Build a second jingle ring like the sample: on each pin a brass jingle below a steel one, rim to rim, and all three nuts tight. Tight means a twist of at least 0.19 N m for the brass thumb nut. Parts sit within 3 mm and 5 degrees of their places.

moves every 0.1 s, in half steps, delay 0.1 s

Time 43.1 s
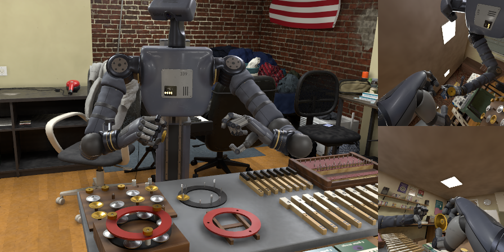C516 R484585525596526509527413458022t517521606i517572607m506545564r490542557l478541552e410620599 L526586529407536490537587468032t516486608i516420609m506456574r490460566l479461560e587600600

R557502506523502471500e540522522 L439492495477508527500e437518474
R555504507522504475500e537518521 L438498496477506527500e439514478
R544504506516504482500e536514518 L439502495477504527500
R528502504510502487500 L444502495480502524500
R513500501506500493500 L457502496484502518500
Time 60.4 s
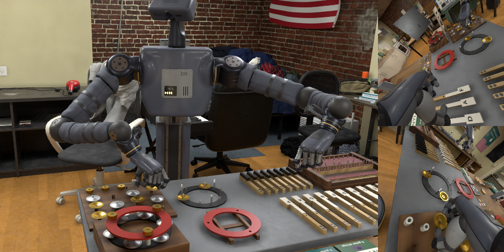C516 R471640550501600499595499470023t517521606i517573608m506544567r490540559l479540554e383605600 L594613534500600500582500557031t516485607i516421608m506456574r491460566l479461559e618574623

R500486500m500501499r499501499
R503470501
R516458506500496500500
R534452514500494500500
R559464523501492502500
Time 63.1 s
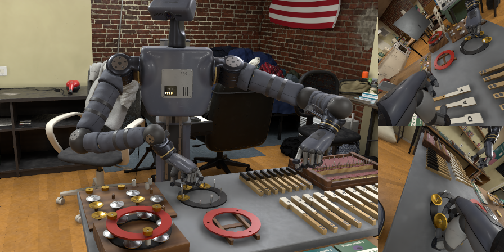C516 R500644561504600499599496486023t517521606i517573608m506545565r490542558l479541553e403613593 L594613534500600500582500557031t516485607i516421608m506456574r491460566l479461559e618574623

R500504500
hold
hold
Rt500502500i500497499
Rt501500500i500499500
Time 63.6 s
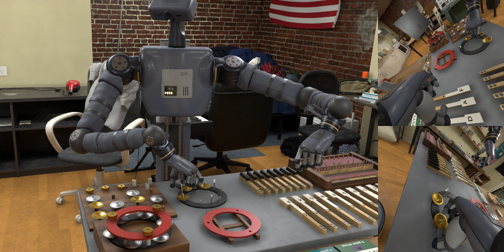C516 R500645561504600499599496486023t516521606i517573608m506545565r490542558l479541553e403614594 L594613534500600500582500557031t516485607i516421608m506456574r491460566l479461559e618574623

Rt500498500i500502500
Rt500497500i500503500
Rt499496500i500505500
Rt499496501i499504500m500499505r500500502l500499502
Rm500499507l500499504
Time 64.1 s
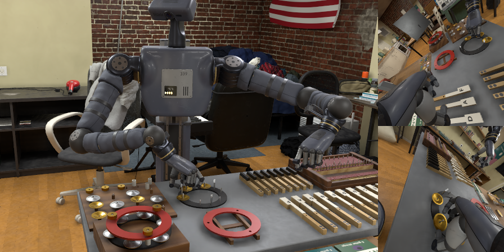C516 R500645561504600499599496486028t516517607i517577608m506544565r490542558l479541553e403614594 L594613534500600500582500557031t516485607i516421608m506456574r491460566l479461559e618574623

Rt500499500m500499507r501497504
R500494500m500500505r500498504l500500503
R500482500
R497464499r500500502l500500502
R497448497r500500502
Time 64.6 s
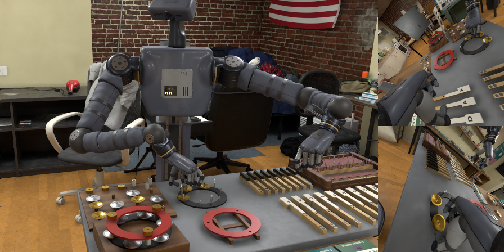C516 R500642561504600499599496486030t516516607i516578608m506543574r490539564l478540558e403613593 L594613534500600500582500557031t516485607i516421608m506456574r491460566l479461559e618574623

R487442490501502502500
R473448477502504504500r500501501l501499501
R453462461502506504500r500501501
R440476449502508504500
R429488441502508504500
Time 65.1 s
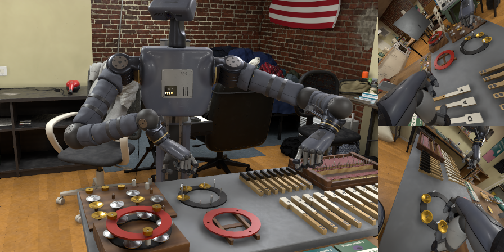C516 R492629555502600499598498483030t516516607i516578608m506543574r490540566l479539560e400607588 L594613534500600500582500557031t516485607i516421608m506456574r491460566l479461559e618574623

R426496438501508502500
R426502438501510502500
R427508440500510500500
R429512441499508498500
R434516445499508498500
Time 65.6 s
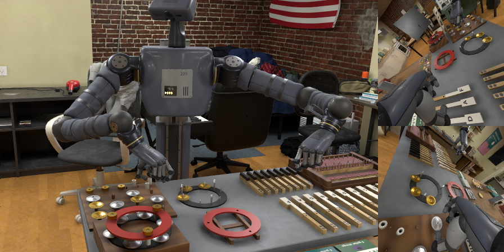C516 R470630536501600500596499474030t516516607i516578608m506543574r490540566l479539560e388601590 L594613534500600500582500557031t516485607i516421608m506456574r491460566l479461559e618574623

R447514457499508498500
R463510470
R480506483500502500500
hold
hold
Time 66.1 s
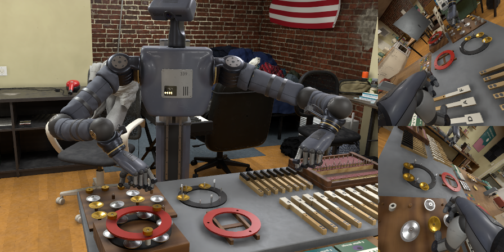C516 R461632529502600500595498470030t516516607i516578608m506543574r490540566l479539560e385600592 L594613534500600500582500557031t516485607i516421608m506456574r491460566l479461559e618574623

hold
R501506502t499498502i499502502
R501512502
R502520499i500501501
R502526499498500501500
R501528502
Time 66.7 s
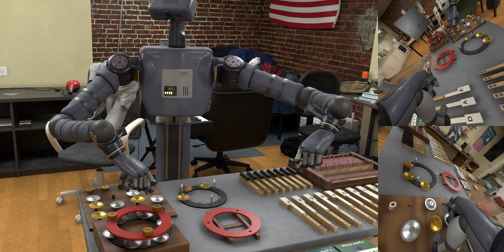C516 R462635529502600499595498470033t515514609i515580610m506543574r490540566l479539560e386600592 L594613534500600500582500557031t516485607i516421608m506456574r491460566l479461559e618574623

R501526502
R500518500
R500510500
R500504500
R500502500
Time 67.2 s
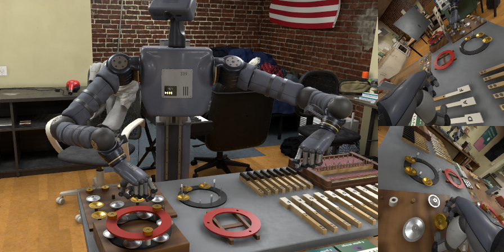C516 R462641529502600499595498470033t515514609i516580609m506543574r490540566l479539560e386602594 L594613534500600500582500557031t516485607i516421608m506456574r491460566l479461559e618574623

hold
hold
Rt501505497i500495498
hold
R498498501t501505498i501496499
Rt501505500i501495500
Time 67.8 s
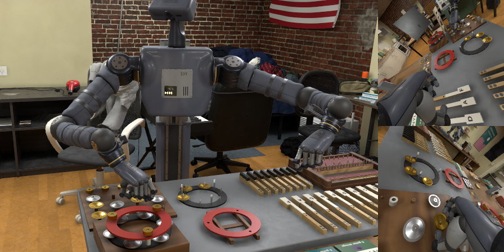C516 R462641529502600499595498470026t516518606i516575608m506543574r490540566l479539560e386602594 L594613534500600500582500557031t516485607i516421608m506456574r491460566l479461559e618574623

Ri501495500
hold
Rt500499499i500499499
Rt500502499i500496499m500500498r500500497l500500498
Rm500500497l501500497
Rt500503499m500500497r500500497
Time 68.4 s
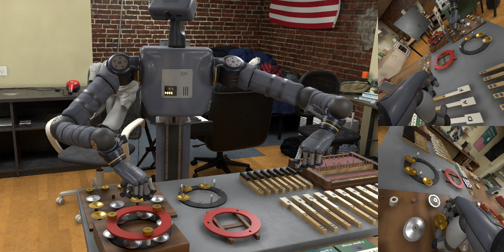C516 R462641529502600499595498470023t517520606i517572607m506543573r490540565l479539559e386602594 L594613534500600500582500557031t516485607i516421608m506456574r491460566l479461559e618574623

R500498500m500500497r500500497l501500497
R500496500t500503499m500500497r500500497
Ri501496498m500500497r500500497l500500498
hold
Rm500500497r500501498l500501498
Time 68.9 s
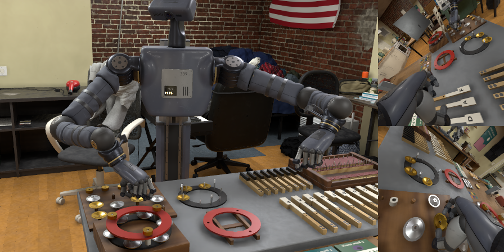C516 R462640529502600499595498470022t517521606i517573608m506544568r490540560l479539555e386602594 L594613534500600500582500557031t516485607i516421608m506456574r491460566l479461559e618574623

hold
hold
R500486500m500501498r499501499l500501499
R503470501
R517458504500498500500
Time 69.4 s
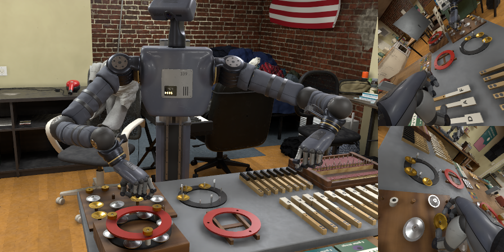C516 R462639529502600499595498470023t517521606i517573608m506544565r490541558l479540553e386602593 L594613534500600500582500557031t516485607i516421608m506456574r491460566l479461559e618574623

R535454507r500501499l500501499
R565462510501496502500
R586476514502494504500
R600484516501492502500
R605490517501492502500
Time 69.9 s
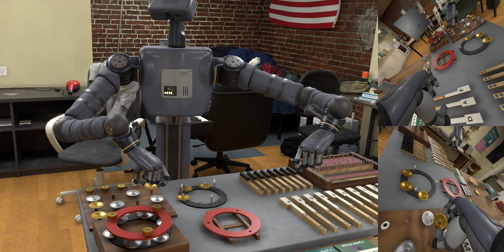C516 R478629532500600499596499474023t517521606i517573608m506545564r490542557l478542552e397601584 L594613534500600500582500557031t516485607i516421608m506456574r491460566l479461559e618574623

R605496517500492500500
R605500517499494498500
R605506517499494498500
R603512517499492498500
R601516518498492496500
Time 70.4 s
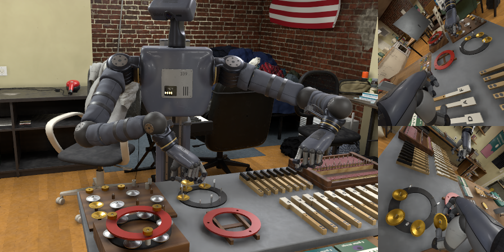C516 R507629536500600500598500481023t517521606i517573608m506545564r490542557l478542552e419602577 L594613534500600500582500557031t516485607i516421608m506456574r491460566l479461559e618574623

R596520516498494496500
R575528512498496496500
R550534510499496498500
R524534505
R507526501
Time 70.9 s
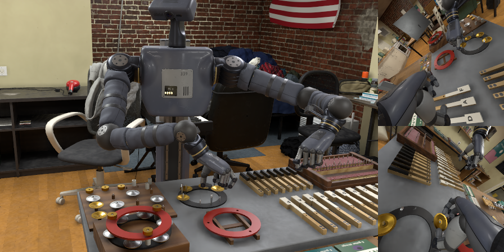C516 R527636540502600500599498486023t517521606i517573608m506545564r490542557l478542552e433604577 L594613534500600500582500557031t516485607i516421608m506456574r491460566l479461559e618574623

R500514500499500498500
hold
hold
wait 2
R500500500
R501504502
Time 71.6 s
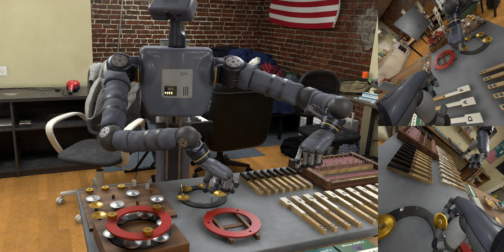C516 R527639540503600499599497486023t517521606i517573608m506545564r490542557l478542552e433605578 L594613534500600500582500557031t516485607i516421608m506456574r491460566l479461559e618574623

R501506502
R500510500
R500516500
R500520500
R500518500
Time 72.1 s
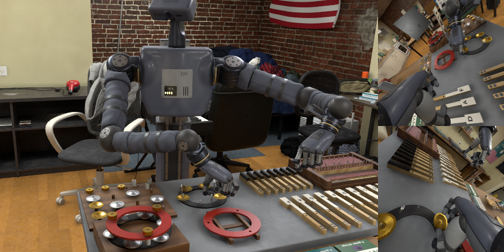C516 R527643540503600499599497486023t517521606i517573608m506545564r490542557l478542552e434606579 L594613534500600500582500557031t516485607i516421608m506456574r491460566l479461559e618574623

R500514500499500498500
R500510500
R498506501
hold
hold
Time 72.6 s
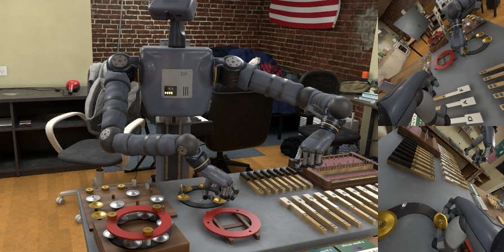C516 R527645540503600499599496486023t517521606i517573608m506545564r490542557l478542552e433607580 L594613534500600500582500557031t516485607i516421608m506456574r491460566l479461559e618574623

hold
Rt500502499i500498499
Rt500499500i500499500
Rt500498500i500502500
Rt499497500i500503500
Rt499495501i499506500m500500501
Rm500499505r500499504l500499501
Rt500498500m500499507l501497503
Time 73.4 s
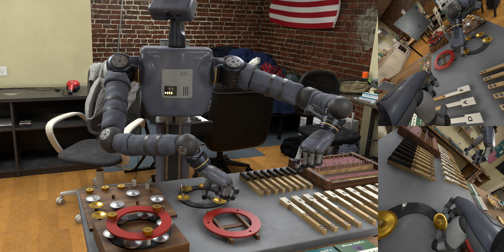C516 R527645540504600499599496486029t516516607i516577608m506544564r490542557l478542552e433607580 L594613534500600500582500557031t516485607i516421608m506456574r491460566l479461559e618574623

Rm500499507l500499503
R500492500m500500505r500500502l501498503
R500480500m500500503r500500502l501498503
R497464499r500500502l501499503
R495446498m500500501r500500502
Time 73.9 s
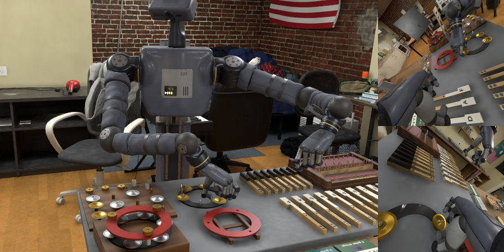C516 R527642540503600499599496485030t516516607i516578608m506543573r490541563l479538557e433606579 L594613534500600500582500557031t516485607i516421608m506456574r491460566l479461559e618574623

R482440493r500500502
R461448486501502502500r500500502l500500501
R440464475l500500501
R421482466501504502500
R410492462501504502500r500499501l500501501
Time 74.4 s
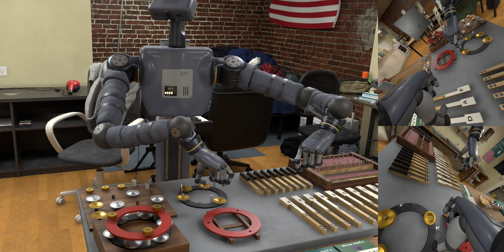C516 R517629536503600499599497484030t516516607i516579608m506543574r490541565l479538559e424602576 L594613534500600500582500557031t516485607i516421608m506456574r491460566l479461559e618574623

R408494463502504504500
R408494463502506504500
R408494461501506502500
R406496462501504502500
R406498462501504502500
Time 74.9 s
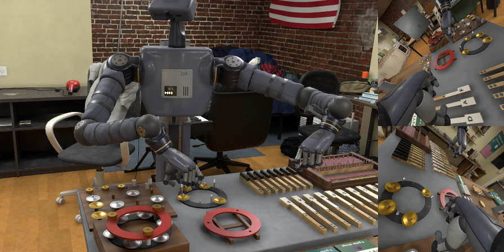C516 R494628526501600499598499480030t516516607i516579608m506543574r490540566l479539560e411600577 L594613534500600500582500557031t516485607i516421608m506456574r491460566l479461559e618574623

R408500463500506500500
R408506463500506500500
R408510461500504500500
R406510462500504500500
R406510463499504498500
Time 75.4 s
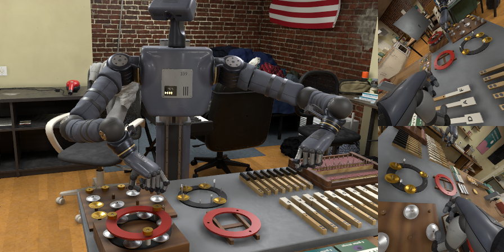C516 R469629515501600499597499475030t516516607i516579608m506543574r490540566l479539560e399597580 L594613534500600500582500557031t516485607i516421608m506456574r491460566l479461559e618574623

R408510463501504497500
R411510464499506498500
R416508466
R432508472500504500500
R455504480
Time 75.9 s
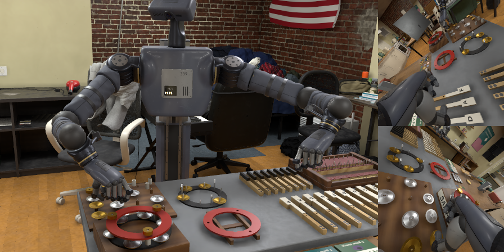C516 R442632505503600499596497471030t516516607i516579608m506543574r490540566l479539560e391593582 L594613534500600500582500557031t516485607i516421608m506456574r491460566l479461559e618574623

R474504489
hold
hold
hold
hold
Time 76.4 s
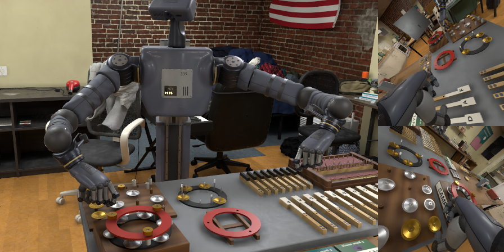C516 R437632503503600499595497470030t516516607i516579608m506543574r490540566l479539560e391593582 L594613534500600500582500557031t516485607i516421608m506456574r491460566l479461559e618574623

R500504500t500498502i500501502e496496500
R500512500
R500520500
R503526501499500498500
R503528501
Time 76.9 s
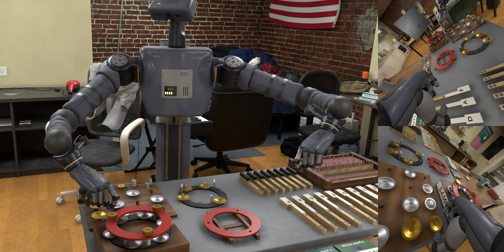C516 R437635502503600499595497470033t516514609i516580610m506543574r490540566l479539560e391594582 L594613534500600500582500557031t516485607i516421608m506456574r491460566l479461559e618574623

R500526500
R500518500
R500510500
R500506500
hold
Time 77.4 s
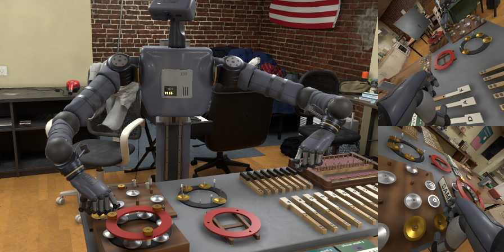C516 R438640502503600499595497470033t516514609i516580610m506543574r490540566l479539560e392595583 L594613534500600500582500557031t516485607i516421608m506456574r491460566l479461559e618574623

hold
hold
Rt500505497i500495498
hold
R498498501
Rt501505500i501495500
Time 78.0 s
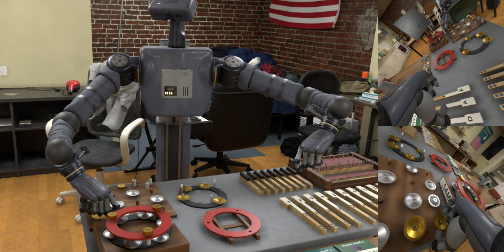C516 R438641502503600499595497470026t516518606i516575608m506543574r490540566l479539560e392595583 L594613534500600500582500557031t516485607i516421608m506456574r491460566l479461559e618574623

Ri501495500
hold
Rt500500499i500498499
Rt499502499i500496498m500500497r500500498l500500498
Rt500502499r500500497l501500497
